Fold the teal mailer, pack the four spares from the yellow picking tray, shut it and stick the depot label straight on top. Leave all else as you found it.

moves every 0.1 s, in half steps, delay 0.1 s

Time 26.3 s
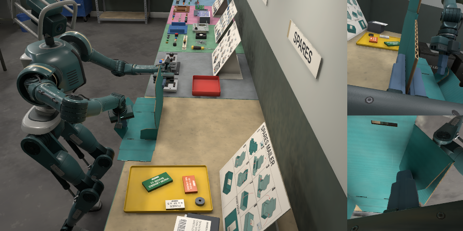C533 R442722577504590544404515477000e413645488 L484693620491498400400502509003e418701696

R545426461484500501540e493452505
R523432461479504502540
R511468472478512508540
R510494479480518511540
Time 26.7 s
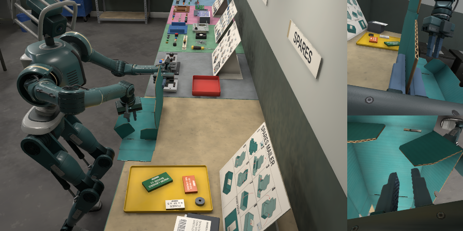C533 R451709569503595532403510478024e413637489 L484693620491498400400502509003e418701696

R509502481480518511540
R507502483479518513540
R507502483479520513540
R509502481478520510540
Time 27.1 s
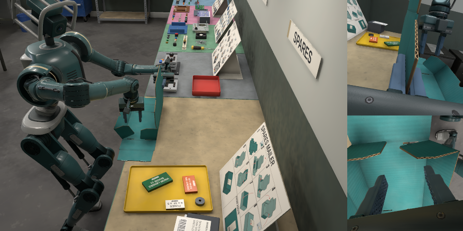C533 R453709565497598517400499491060e416633494 L484693620491498400400502509003e418701697

R507502481478518510536
R507500485482516511500
R506500489486514508500
R503500492491510505500
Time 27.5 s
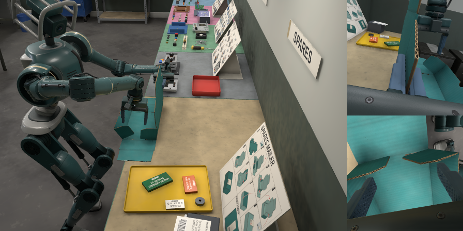C533 R455709562490599503401490507101e421630501 L484693620491498400400502509003e418701697

hold
R500500498
hold
hold
R499518494500498500505
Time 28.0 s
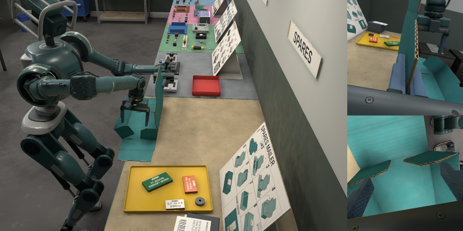C533 R455709561490599501401490508101e421630502 L484693620491498400400502509003e418701697

R498534489
R501532492500498500500
R509518497500500498486
R513514498499500496500
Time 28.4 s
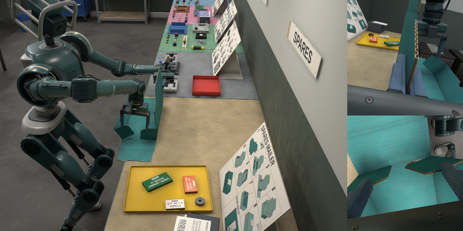C533 R455714560490600501401490507105e421633501 L484693620491498400400502509003e418701696

R517518497499500496474e506500509
R513520498499500494500
R511522498500500490481
R508524499498500487500
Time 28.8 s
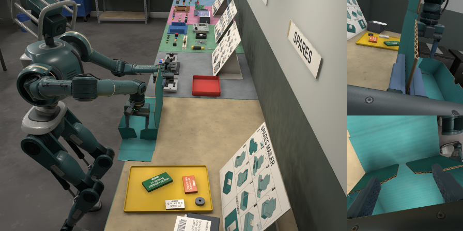C533 R459716560497600501400497508069e422632502 L484693620491498400400501509003e418701697

R504524499498500487491
R502522498
R498520498 L502502498504500499513
L496500497506498501500
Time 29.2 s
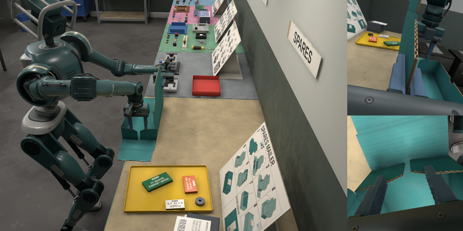C533 R459717560503600500400503508058e421631501 L484693620491498400400502509004e418701696

R498520498 L490498500506494503500
L496496536502492502500
L504498578502492500500
L512510604510494500500
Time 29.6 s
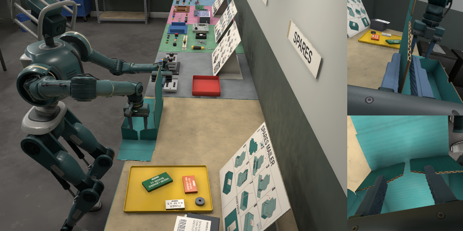C533 R460717560503600501400503508058e421632501 L482692627496501400400500504016e413700703

L518524607520496500484
L526550584547500498500
L535576555572504496500
L541598532578506498500
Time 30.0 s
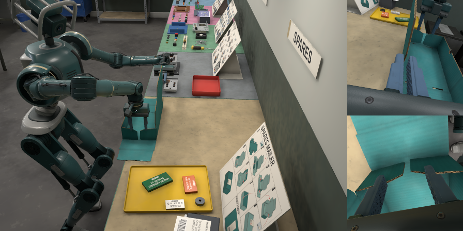C533 R460717560503600500400503508058e421632501 L487703646497533406400501504000e416690709

L540608515571506498500
L533594498551504497500
L525570486529500497500
L514540488
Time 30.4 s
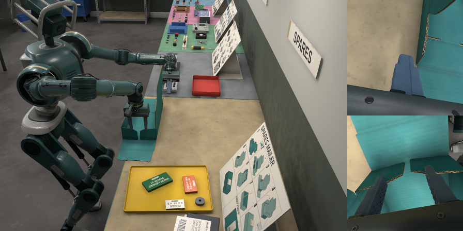C533 R460717560504600501400503508058e421632501 L494722647495566425400500507000e424686703

L507514495504500501500
hold
L502500498500500500500
L499502492500498498500
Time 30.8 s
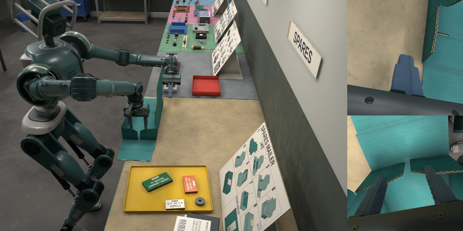C533 R460717560504600501400503508058e421632501 L494724646495567426400500507000e425686702

L489512461503494494500
L475520435506490491500
L457516456502488488500
L444504496496486487500
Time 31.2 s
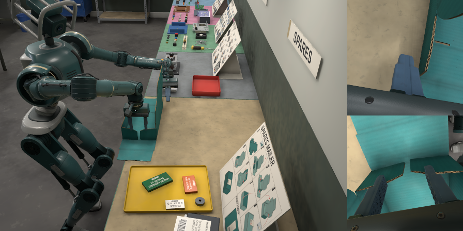C533 R460717560503600501400503508058e421632501 L489726637504569428400506501000e419690706

L432500506490482486500
L427498487488482486500
L428498459494486487500
L440498437506492491500
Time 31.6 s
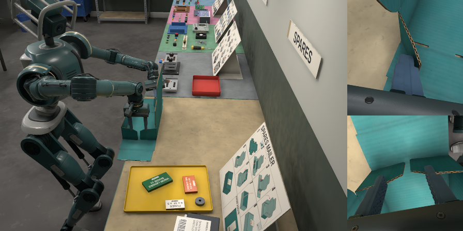C533 R460717560503600500400503508058e421632501 L476726636519564426402516489000e405690717

L463502424528494491500e533488488
L485504422545490486500e568496459
L513502429547484478500
L532500437542480471500
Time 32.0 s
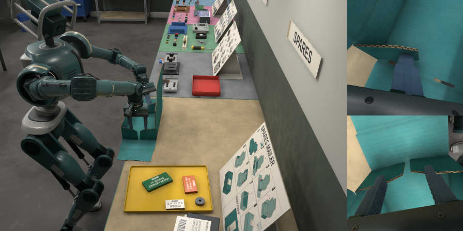C533 R460717560503600500400503508058e421632501 L469726618533578447406532487000e413690711

L541500450530482471500
L543500465519488475500
L534502482509494485500
L511500494503500496500
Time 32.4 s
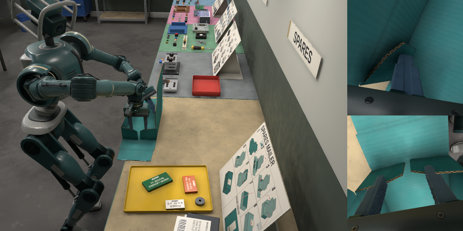C533 R460717560504600500400503508058e421632501 L477726610551578464415550485000e422695699

L457490511500514514500
L407480530499528530500e474474554
L398484571496540536500e445458590
L417494613494546535500e420438610
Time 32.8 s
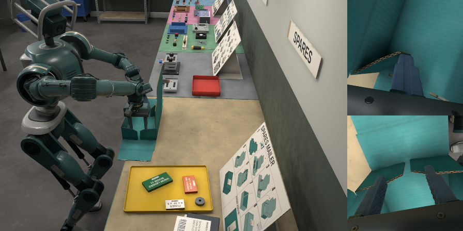C533 R460717560504600501400504508058e421632501 L462723617530584455406534501000e416689710

L441510638496546532500
L461526641497546526500
L465524626499538518500
L461510607500530512500
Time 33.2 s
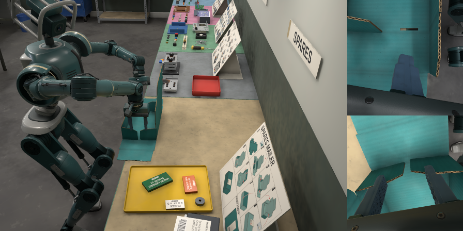C533 R460717560503600500400503508058e421631501 L451726646499586449406517531000e399676727

L438502562501518506500
L420502518
L436502458
L473502414
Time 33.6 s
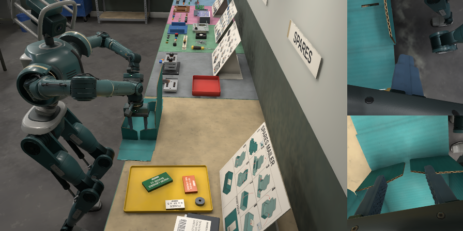C533 R460717560504600500400504508058e421631501 L438726653493586449409515538000e390668732

L517502426
L552500469500502500500
L572500484499510494500
L576500475498520487500
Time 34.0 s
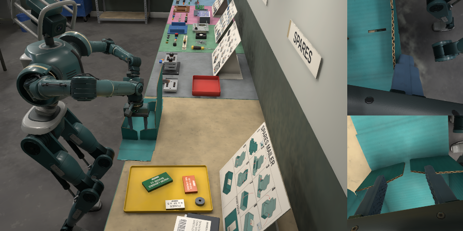C533 R460717560503600500400503508058e421631501 L443726641492586449409515539000e398677727

L570500451500524486500
L555500431503526484500
L530500422503524482500
L505500424505522483500
